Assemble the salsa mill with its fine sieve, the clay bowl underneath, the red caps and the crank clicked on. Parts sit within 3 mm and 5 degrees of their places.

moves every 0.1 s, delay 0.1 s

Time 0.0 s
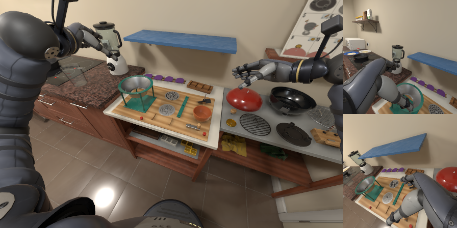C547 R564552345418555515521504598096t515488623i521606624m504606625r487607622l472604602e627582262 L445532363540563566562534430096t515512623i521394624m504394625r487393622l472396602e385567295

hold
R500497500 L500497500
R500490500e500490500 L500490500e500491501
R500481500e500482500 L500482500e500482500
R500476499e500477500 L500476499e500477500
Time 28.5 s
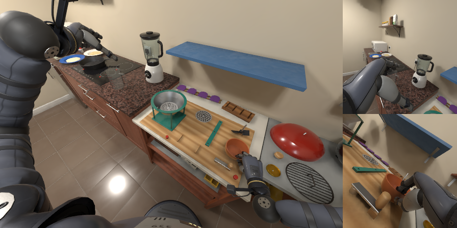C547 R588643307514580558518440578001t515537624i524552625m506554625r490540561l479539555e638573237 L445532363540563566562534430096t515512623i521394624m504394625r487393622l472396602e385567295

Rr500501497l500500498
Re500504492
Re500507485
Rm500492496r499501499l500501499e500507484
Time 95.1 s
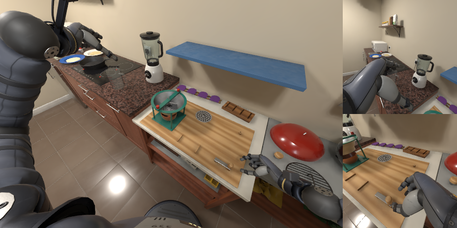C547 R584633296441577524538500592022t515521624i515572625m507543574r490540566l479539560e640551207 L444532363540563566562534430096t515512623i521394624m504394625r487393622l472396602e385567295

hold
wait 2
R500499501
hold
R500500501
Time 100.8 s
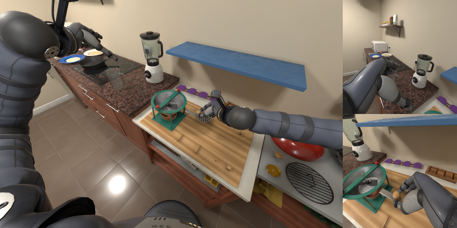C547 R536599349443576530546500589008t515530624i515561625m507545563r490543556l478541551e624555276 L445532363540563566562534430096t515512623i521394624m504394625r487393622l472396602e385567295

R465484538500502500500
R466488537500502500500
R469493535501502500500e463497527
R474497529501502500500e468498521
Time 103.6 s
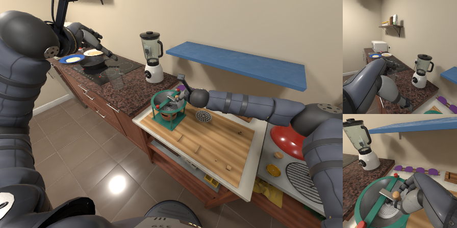C547 R512599374443573537551497586010t515529624i515563626m507545563r490543556l478541551e598557298 L445532363540563566562534430096t515512623i521394624m504394625r487393622l472396602e385567295

Rt500496500i500503500
Rt500492500i500509500m500500502r500498503l500499502
Rt500495500m500499507r500497504l500498505
Rt500497500m500498508r500498507l500499504
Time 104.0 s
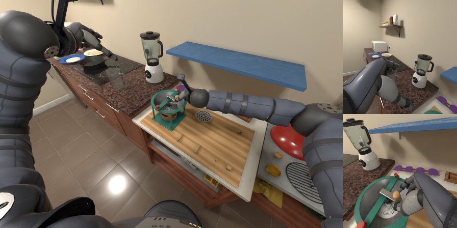C547 R512599374443573537551497586020t515523624i515569626m507545565r490542558l478541552e598557298 L445532363540563566562534430096t515512623i521394624m504394625r487393622l472396602e385567295

Rm499499507
R501499500m499500504r500499503l501500502
R505494497r500500502
R510488494r500500502e510489495
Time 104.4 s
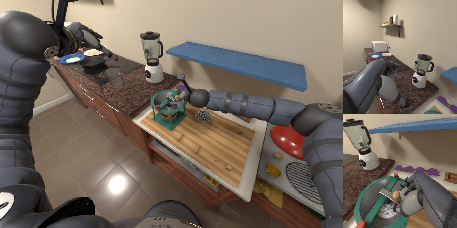C547 R512598374443573536551497586022t515521624i515573626m506543573r490540564l478540557e598557298 L445532363540563566562534430096t515512623i521394624m504394625r487393622l472396602e385567295

R512485492m500500501r500500502l500500502
R511485492
R507491495r500500501
Rl501500501
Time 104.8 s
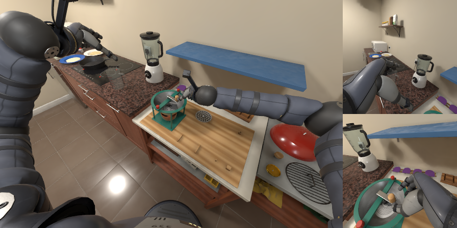C547 R517593371443573537551497586022t515521624i515573626m506543574r490540566l478539559e603553296 L445532363540563566562534430096t515512623i521394624m504394625r487393622l472396602e385567295

hold
hold
hold
Rt515505501i500511500m500502504r500500501
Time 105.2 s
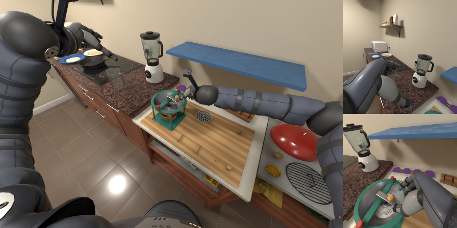C547 R517592371443573537551497586022t515521624i515573626m506543574r490540566l479539559e604553295 L445532363540563566562534430096t515512623i521394624m504394625r487393622l472396602e385567295

Rt540526493i501534496m499511532r500498514l500498505
Rt550546477i506552485m497554551r497524546l497506528
Rt535560461i508551475m498598527r493575547l488540544
Rt501560455i509532480m500595492r493603511l477575523
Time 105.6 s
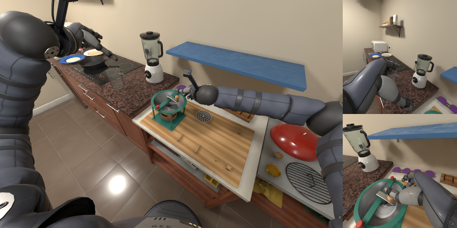C547 R517592371443573537551497586027t564555611i519617617m504576623r488549603l481541580e603553295 L445532363540563566562534430096t515512623i521394624m504394625r487393622l472396602e385567295

Rt485539471r496577483l484570499
Rt489515489i503505496m501511492r500525487l493534489
Rt497499503i498491508m500494505r500502499l499509493
Rt498485511i491462524m499454521r501479513l500496502
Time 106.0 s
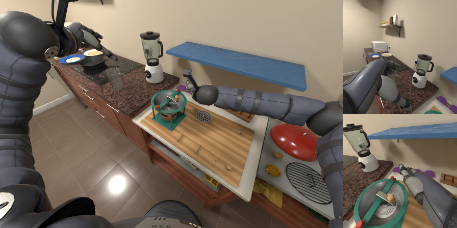C547 R517592371443573537551497586028t559602575i526640601m505649607r483639603l458614593e603553295 L445532363540563566562534430096t515512623i521394624m504394625r487393622l472396602e385567295

Rt489472513i491431526m500411502r504430511l506467511
Rt477461507i495424512m502409463r506408475l516432495
Rt470459495i499450501m502447453r505432450l517436468
Rt478471493i501479497r502475455l505462461
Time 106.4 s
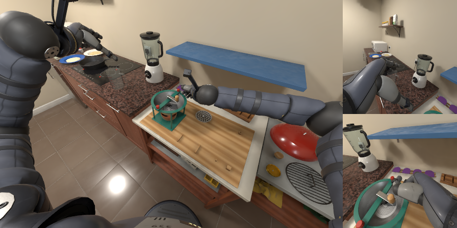C547 R517592371443573537551497586000t540568588i516563628m505549595r488550599l473559597e603553295 L445532363540563566562534430096t515512623i521394624m504394625r487393622l472396602e385567295

Rt486484496r501497481l505491476
Rt495495498m500499498r501500494l503499493
Rt498498498i500497499m500500495l501500495
R497498497500497497500t498498498i500495499r500500499l501501496
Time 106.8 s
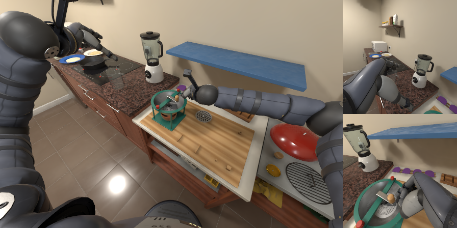C547 R517592371443573537551497586000t523546582i517552626m506544578r490540567l477538564e603553295 L445532363540563566562534430096t515512623i521394624m504394625r487393622l472396602e385567295

R493497494501495494500
R488496491503492491500
R484496490504490488500
R481497491504489487500
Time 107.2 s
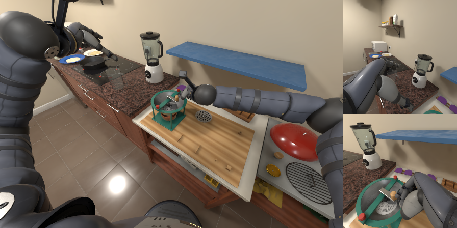C547 R514591368447578534542490590000t521544580i517547624m506544574r490540566l478539560e602551296 L445532363540563566562534430096t515512623i521394624m504394625r487393622l472396602e385567295

R480499492504488487500
R479500494504488487500e485486507
R479501495504488487500e481485508
R478503497504488487500
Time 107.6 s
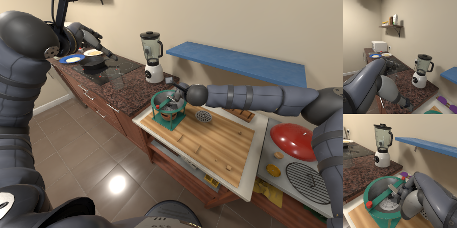C547 R505591365458585530523478595000t521544580i517546624m506544574r490540566l478539560e596546299 L445532363540563566562534430096t515512623i521394624m504394625r487393622l472396602e385567295

R478505498504488487500
R479506499504489487500
R480507500504489487500
R480508501504488487500
